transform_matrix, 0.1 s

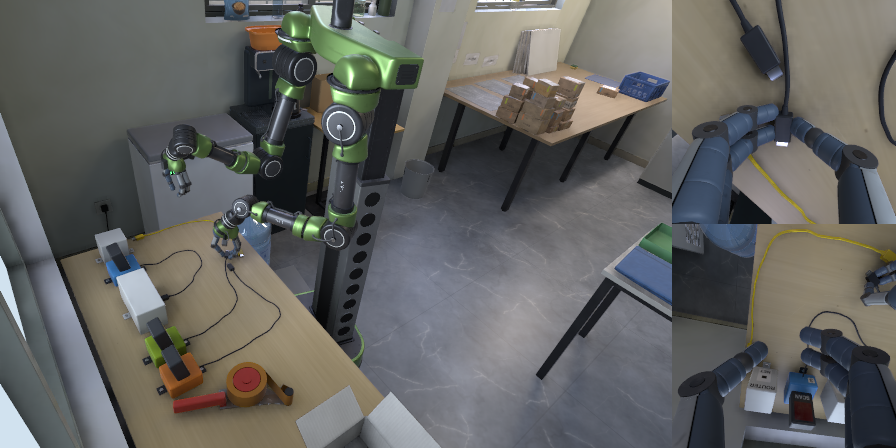R 510 -181 1022, -1 0 -100, -53 85 0, 31, tips 0 -24 145, 12 23 146, -12 23 146. L 373 -24 816, 0 0 -100, 93 -36 0, 10, tips 0 14 144, 12 -14 146, -12 -14 146. Base. Camera 600 1173 1906, -39 -70 -60, -91 40 13
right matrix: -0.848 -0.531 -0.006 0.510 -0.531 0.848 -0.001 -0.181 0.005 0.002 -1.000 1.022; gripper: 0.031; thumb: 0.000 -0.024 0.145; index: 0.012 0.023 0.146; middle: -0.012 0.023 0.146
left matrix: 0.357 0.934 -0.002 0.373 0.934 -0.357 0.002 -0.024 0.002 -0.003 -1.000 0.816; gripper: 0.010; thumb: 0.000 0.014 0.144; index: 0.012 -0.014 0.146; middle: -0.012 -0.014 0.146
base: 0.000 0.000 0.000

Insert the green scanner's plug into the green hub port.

right thumb: 0.000 -0.025 0.145; middle: -0.012 0.024 0.147
left matrix: 0.357 0.934 -0.002 0.373 0.934 -0.357 0.002 -0.024 0.001 -0.002 -1.000 0.815; gripper: 0.000; thumb: 0.000 -0.013 0.130; index: 0.012 0.009 0.136; middle: -0.012 0.009 0.136
